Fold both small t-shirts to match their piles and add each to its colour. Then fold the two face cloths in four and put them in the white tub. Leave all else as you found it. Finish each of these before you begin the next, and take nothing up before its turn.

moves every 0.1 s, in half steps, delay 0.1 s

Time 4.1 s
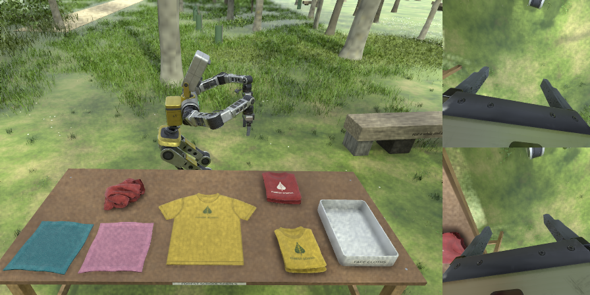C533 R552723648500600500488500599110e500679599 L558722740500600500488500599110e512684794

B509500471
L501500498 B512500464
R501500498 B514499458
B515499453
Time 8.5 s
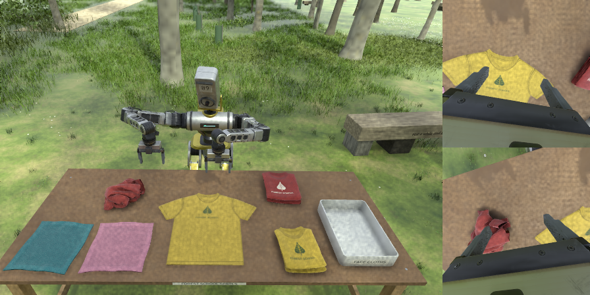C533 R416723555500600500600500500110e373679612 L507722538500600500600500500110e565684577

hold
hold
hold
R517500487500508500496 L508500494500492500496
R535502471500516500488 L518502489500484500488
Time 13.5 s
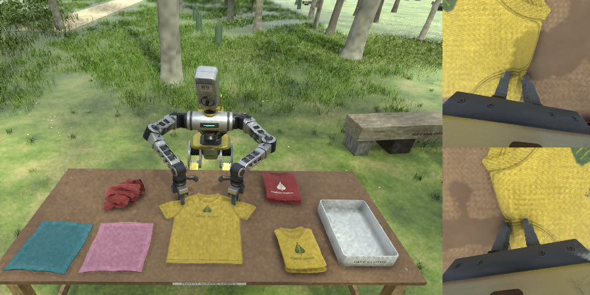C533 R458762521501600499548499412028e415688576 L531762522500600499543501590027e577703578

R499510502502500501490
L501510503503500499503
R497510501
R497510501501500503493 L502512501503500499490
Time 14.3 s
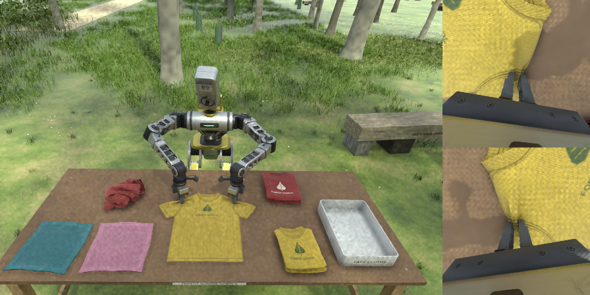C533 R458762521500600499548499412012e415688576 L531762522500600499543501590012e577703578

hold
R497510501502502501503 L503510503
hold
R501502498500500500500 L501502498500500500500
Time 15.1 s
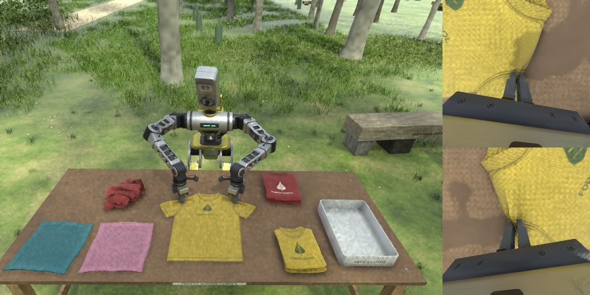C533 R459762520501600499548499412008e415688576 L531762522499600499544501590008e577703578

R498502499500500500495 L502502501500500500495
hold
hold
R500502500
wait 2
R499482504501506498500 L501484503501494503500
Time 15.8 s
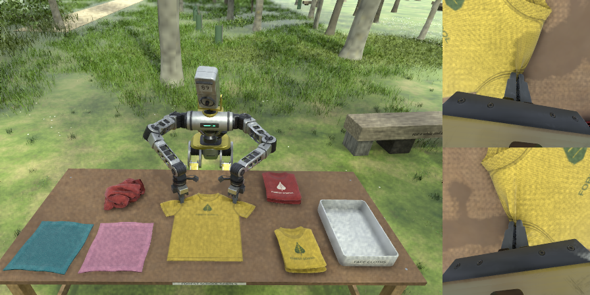C533 R458762520501600499548499412003e415688576 L531762522499600499544501590003e577703578

R499460508502514494500 L500460506503486505500
R499436515502520492500 L500434513502480507500
R498422518503524490500 L501420517501478509500
R499414521503522490500 L499416521503478511500
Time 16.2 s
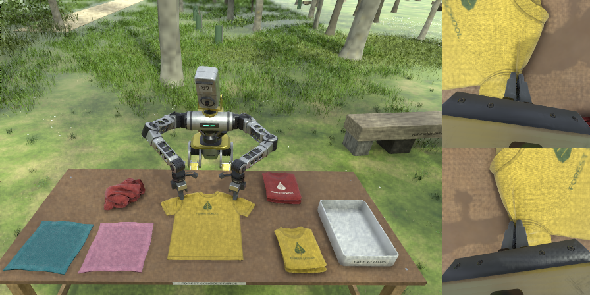C533 R458752522505600500538498407003e411682579 L531752524495600500534502594003e580698580

R498414525503520490500 L500416525503480511500
R498416527501520490500 L499416527501482509500
R499416529501518490500e473458531 L499416527499482508500
R498418531499516491500 L499418529499482508500
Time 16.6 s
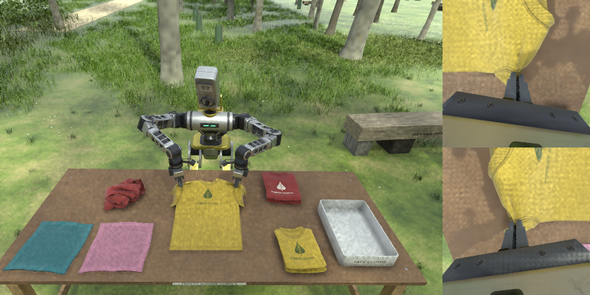C533 R458732529514599499522496402003e405674585 L531732530487599499518503598003e585691583

R497420535499516491500 L500420534497484510500
R496422537497516491500 L499420535495484509500
R498420537496516492500 L500422538496486507500
R500422540496514492500 L500422540496486507500
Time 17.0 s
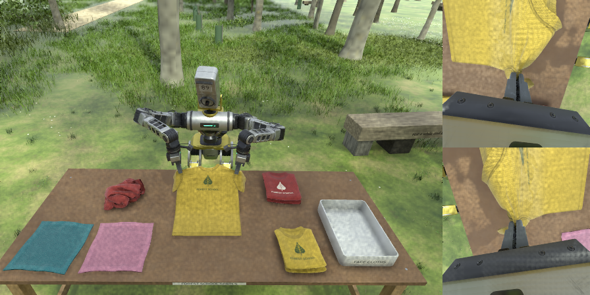C533 R458717535519598495511493401003e398667592 L531717536482598495507507600003e590685588

R499424542496512492500e478468541 L499422542495488509500
R496424543494510492500 L498424544495490509500e517466526
R498426546494508492500 L500426544496492507500
R498426546494504492500 L500426546494494506500
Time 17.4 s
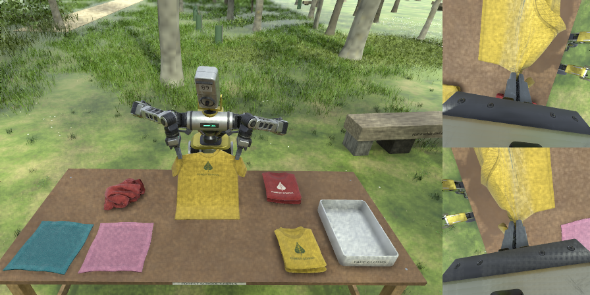C533 R457698545525596489502488401003e393661601 L531698547476596489498511599003e593679593

R498428546496502492500 L499428548494496506500
R498428552496502492500 L498428550496498507500
R497430554496502494500 L498430552496500507500
R498432556496500494500 L499432554496500507500
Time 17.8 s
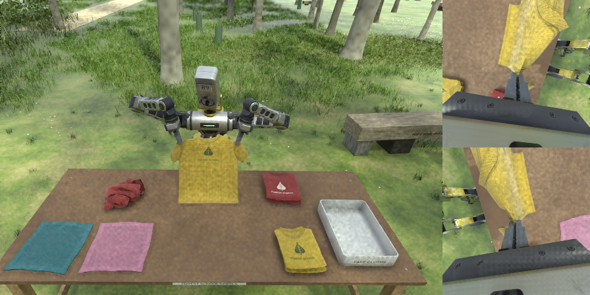C533 R457685555530594486500485401003e390658608 L530685556472595485495515599003e595673598

R498436556496500494500e492482537 L500434557496500507500
R497436560496500494500e491482539 L499436561496500505500e506464533
R496438562498500493500e492484537 L498436563496500505500e505458542
R498440565498500493500 L498438563496500505500e505464537
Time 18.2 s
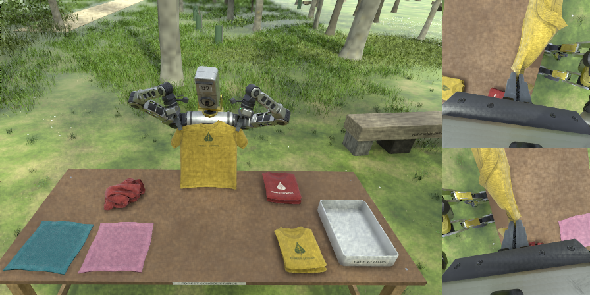C533 R457669569534592482499482402003e388654616 L530669570467592481495518598003e596666605

R498444563497500495500 L499444561496500505500
R498456550497500497500 L498456550499500504500
R499470535499500497500 L499470535499500504500
R499486516 L498486518
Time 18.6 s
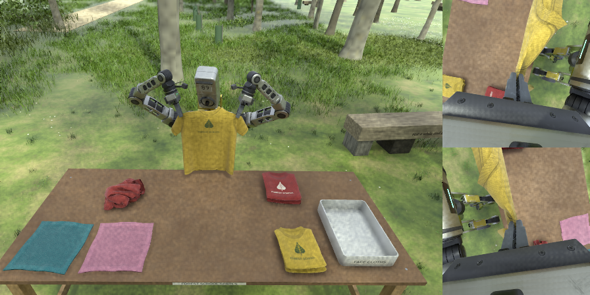C533 R457660579537591481498480402003e387652622 L530660580464591480494520598003e596662609

hold
R500500500
hold
hold
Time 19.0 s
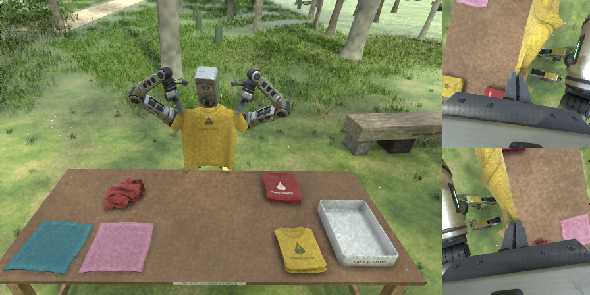C533 R457659581537591481498480402003e387652622 L530659582463591479494520598003e596662609

hold
hold
hold
hold
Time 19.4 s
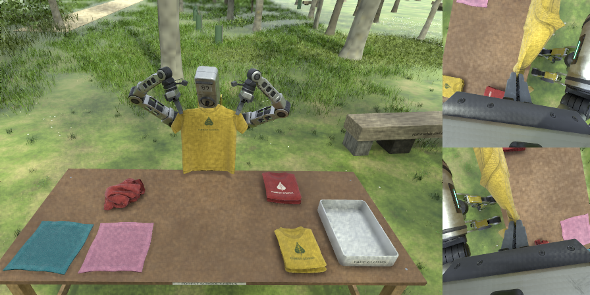C533 R457659580537591481498480402003e387652622 L530659582463591479494520598003e596662609

hold
hold
hold
hold
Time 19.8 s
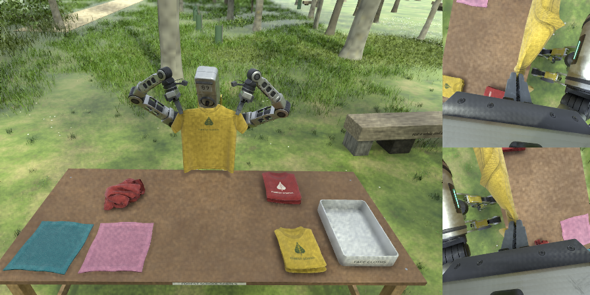C533 R457659580537591481498480402003e387652622 L530659582463591479494520598003e596662609

hold
hold
hold
hold
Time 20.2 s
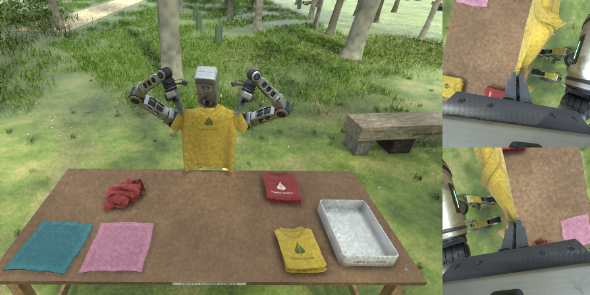C533 R457659580537591481498480402003e387652622 L530659582463591479494520598003e596662609

hold
hold
hold
hold
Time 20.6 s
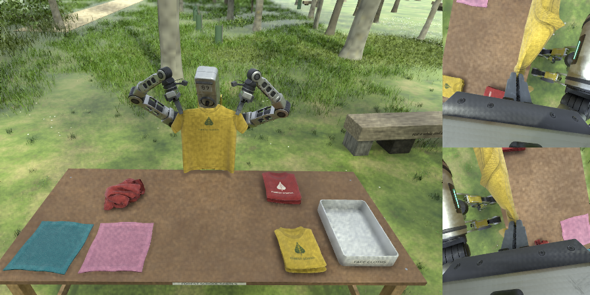C533 R457659580537591481498480402003e387652622 L530659582463591479494520598003e596662609

hold
hold
hold
hold
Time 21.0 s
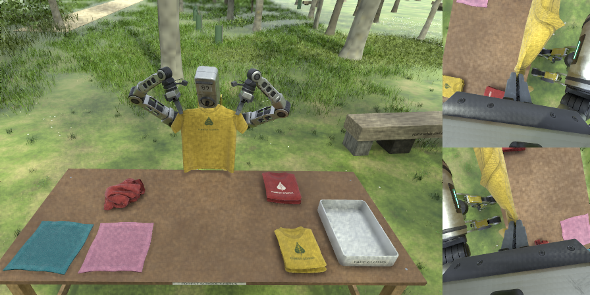C533 R457659580537591481498480402003e387652622 L530659582463591479494520598003e596662609

hold
hold
R499498502 L501500503
R499500516 L503500518502500501500
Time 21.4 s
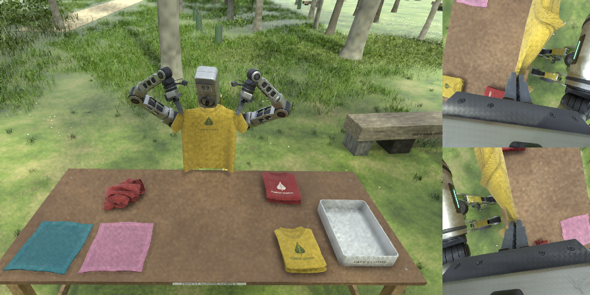C533 R457659581537591481498480402003e387652622 L530659582463591479494520598003e596662609

R499502535503500499500 L503502537
R498508556506500500500e483512507 L503508556504500499500
R499516567508500501500e481516506 L505516569509502499500
R498526569510498501500e479520508 L504528571511502499500
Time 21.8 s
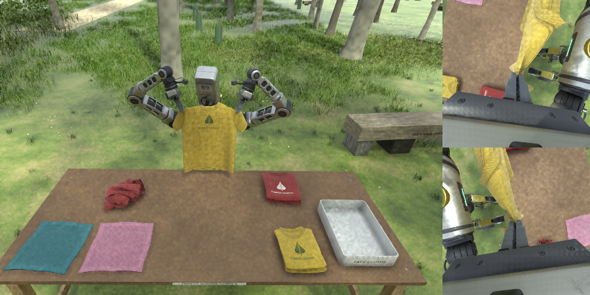C533 R457661591537591484498484401003e384654624 L530661592463591483495516598003e599663613

R498536565510498501500e477526501 L502538566511502499500
R498552552511498504500 L500550552511502497500
R498562539511498506500 L500560540510502495500
R498554525507498504500 L500554525508500496500
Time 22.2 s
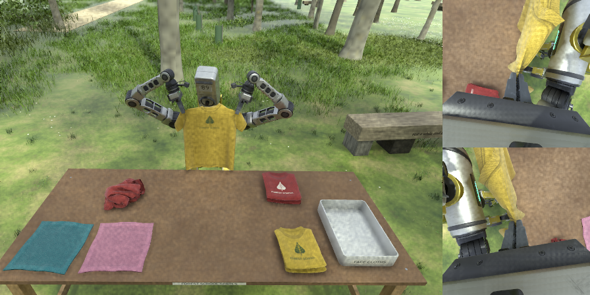C533 R456671603536593491500491400003e379660624 L531671604465593490496510599003e604667616

R499538515505500504500 L501538515507500498500
R500520506 L501520504
R499506502502500501500
hold
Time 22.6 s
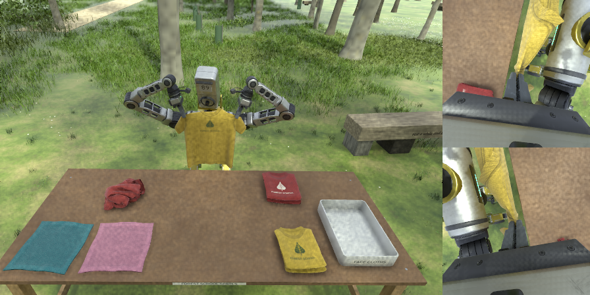C533 R457676605534594494501493400003e378662624 L531676606466594493496507600003e606669616

hold
hold
B504500500
B516500502
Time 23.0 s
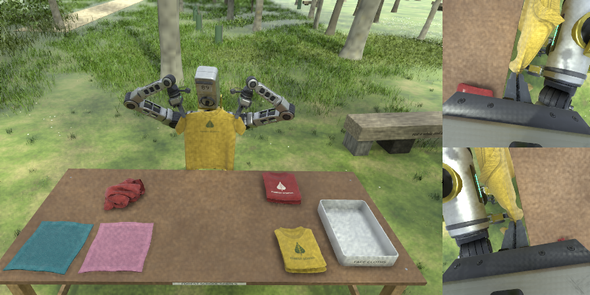C533 R456676604534594494501493400003e378662624 L531676606466594492496507600003e606669616

B532500503
L501502496 B546500504
B551500505
B548500505
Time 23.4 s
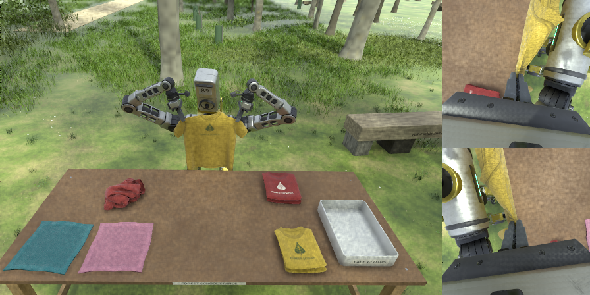C533 R457676587535594494502493400003e378662606 L531676589466594492495507600003e607669600

B538500504
B523500502
hold
hold
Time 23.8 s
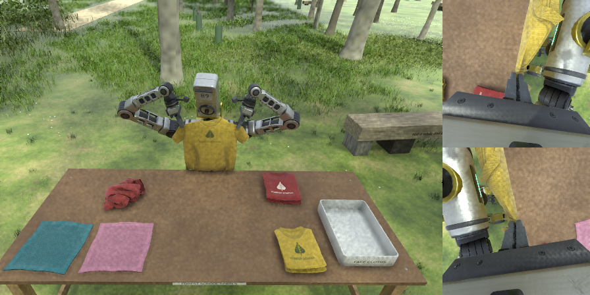C533 R458676575535594495503493400003e379662593 L532676578466594492495506600003e607669590

hold
hold
hold
hold
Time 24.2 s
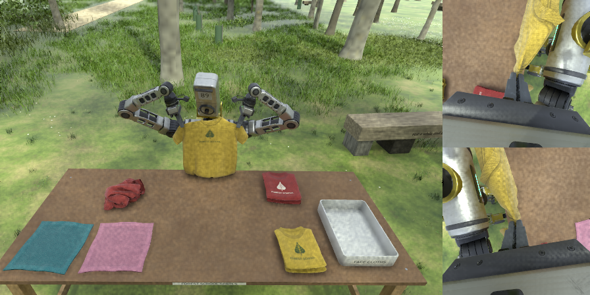C533 R458676576535594494503493400003e379662594 L532676579466594492495507600003e607669590

R500500500 L500500500
hold
hold
hold
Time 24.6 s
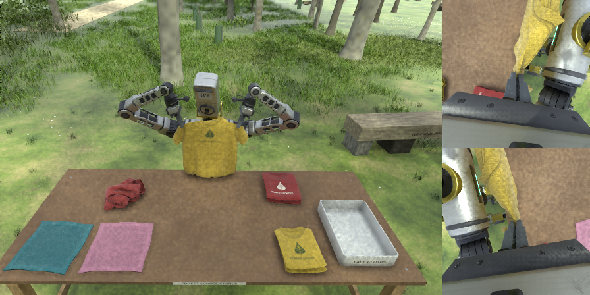C533 R458676576535594494503493400003e379662594 L532676579466594492495507600003e607669590

hold
hold
hold
hold
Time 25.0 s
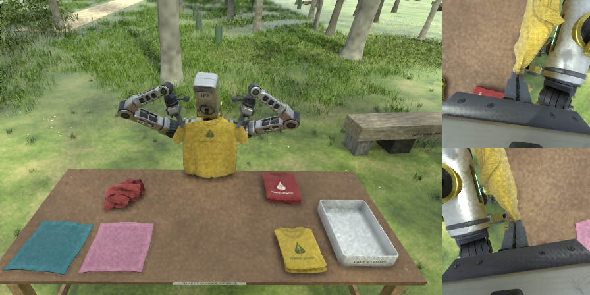C533 R458676576535594494503493400003e379662594 L532676579466594492495507600003e607669590

hold
hold
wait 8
R501508485 L501508485
R499520470499502502500 L502518467501500498500
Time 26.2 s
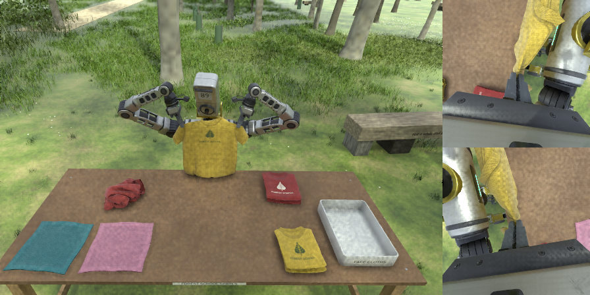C533 R458677574534594494503493400003e379662593 L532677577466594492495507600003e607670590

R499532451501504504500 L502530448501500496500
R500538441501504504500 L502538437499498496500
R502542437501504504500 L503542434500498494500
R499544439501506504500 L503544434502498494500
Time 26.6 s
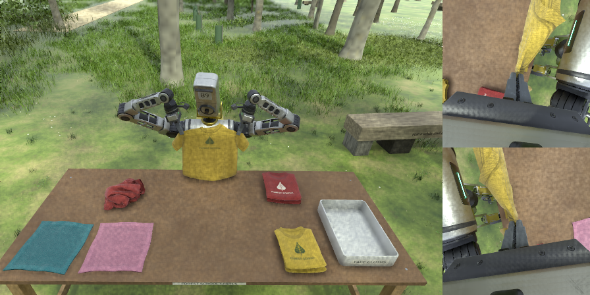C533 R458686562531595494500494400003e379664589 L532685564470595493494506600003e606673585

R499544439501506504500e509504480 L502546435501498496500
R502546437503506505500 L502548435501496496500
R503548440503506505500 L504548438502496494500e495512484
R501550439503506505500 L504550438502496494500
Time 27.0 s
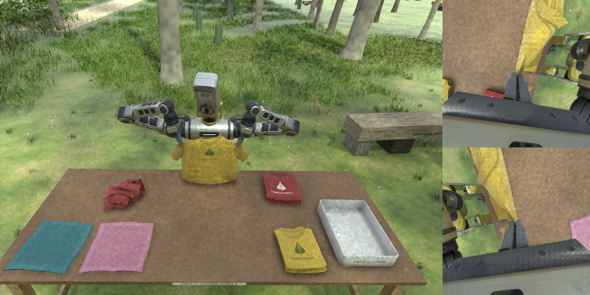C533 R458694550528596495496496400003e381665583 L532694552472596494493504600003e605677581

R500552441503508505500 L503550440502494494500
R502552442503508505500 L502552442504492495500
R502554442504508506500 L502554442506492496500
R502554444504508506500e521506469 L502554444506492496500
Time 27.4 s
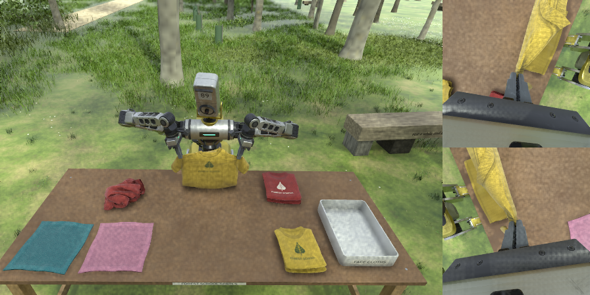C533 R458706538524597496492498400003e384668576 L533706539476597496489502599003e603681575

R500554443504508506500e520506471 L502554444504490495500
R500552443504508506500e523508468 L504554444504490495500
R502554444504508506500 L504554444506490496500
R502554444504508506500 L502554444506490496500
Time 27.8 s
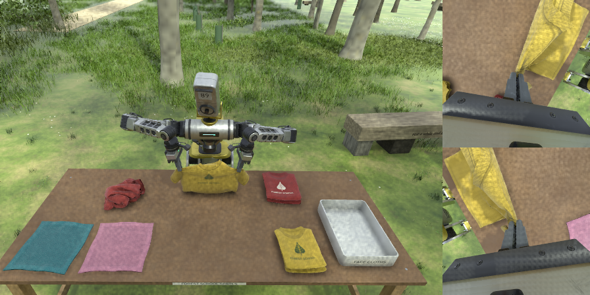C533 R459717526520598499486502401003e389670569 L533717528480598498482498598003e600684570

R502554442504510506500 L502554444504490493500
R502554442504510506500 L502554442504490493500
R502554444504510508500 L504554442504490493500
R502554444504510508500 L504554444504490493500
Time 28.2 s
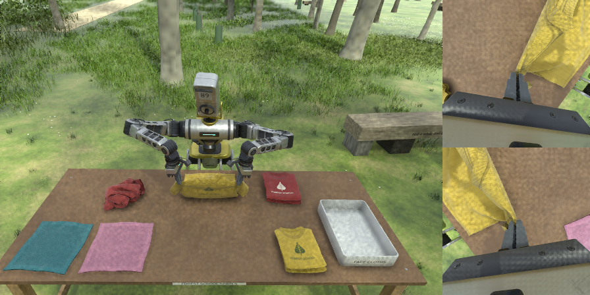C533 R459729514516599502479505402003e396674561 L533729516484599501475495597003e594688563

R502554444504512508500 L502554444502488492500
R500556443503512509500 L502554442503488490500
R500554441503512509500e551518466 L502554442503488490500
R502554442503512509500 L504554444505488491500
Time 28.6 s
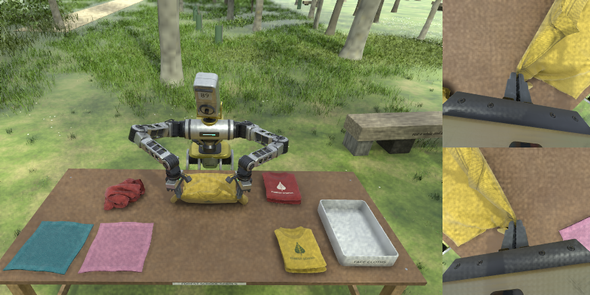C533 R459741502510599504471507404003e405679553 L533741504490599503467494594003e586692556

R502552444503512509500 L504554444505488491500
R502554444503512509500 L502554444505488491500
R500554441503512509500 L502554442503488490500
R502552444505512510500 L504552444503488490500
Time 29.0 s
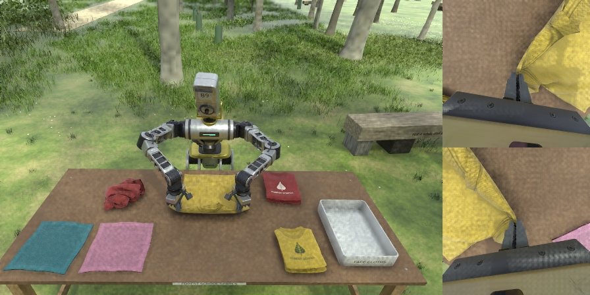C533 R459754489503600507462508408003e418687546 L534754490497600507458492591003e574697550

R502540456504510508500 L502540454502490492500
R502528469503506505500 L502526469502494494500
R499512483 L501512484501496496500
R499504496499502502500
